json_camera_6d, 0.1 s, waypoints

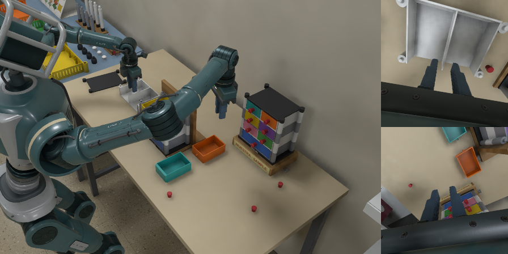R 99 -48 1254, -2 75 66, -32 -63 71, 20. L -262 -178 1717, -2 75 66, 59 54 -60, 26. Base. Camera 1088, 2 -75 -66
{"right": {"position": [0.099, -0.048, 1.254], "rotation": [-0.947, 0.199, -0.252, -0.321, -0.632, 0.706], "gripper": 0.020}, "left": {"position": [-0.262, -0.178, 1.717], "rotation": [0.807, -0.378, 0.454, 0.590, 0.541, -0.599], "gripper": 0.026}, "base": [0.000, 0.000, 0.000]}

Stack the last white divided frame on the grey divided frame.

{"right": {"position": [0.099, -0.048, 1.255], "rotation": [-0.945, 0.202, -0.258, -0.327, -0.631, 0.704], "gripper": 0.020}, "left": {"position": [-0.262, -0.141, 1.750], "rotation": [0.805, -0.382, 0.455, 0.594, 0.542, -0.595], "gripper": 0.026}, "base": [-0.001, 0.000, 0.000]}
